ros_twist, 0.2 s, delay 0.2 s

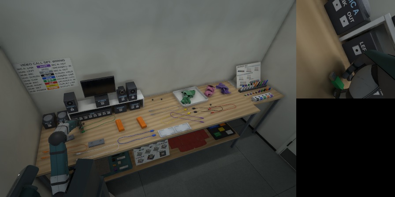R 193 -639 15, -25 -17 -95, 56 -83 0, 17, tips 15 25 124, 15 69 125, 6 43 75. Base. Camera -448 351 1282, 0 -75 -66, -100 -3 3

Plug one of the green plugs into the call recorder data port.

twist: {linear: {x: 0.000, y: 0.000, z: 0.000}, angular: {x: 0.00, y: 0.00, z: 0.00}}
gripper: {position: 0.010}
thumb: {thumb_x: 0.000, thumb_y: 0.000, thumb_z: 0.000}
index: {index_x: 0.000, index_y: -0.007, index_z: 0.000}
middle: {middle_x: 0.000, middle_y: 0.000, middle_z: 0.000}
cmd_vel: {linear: {x: 0.000, y: 0.000}, angular: {z: 0.00}}
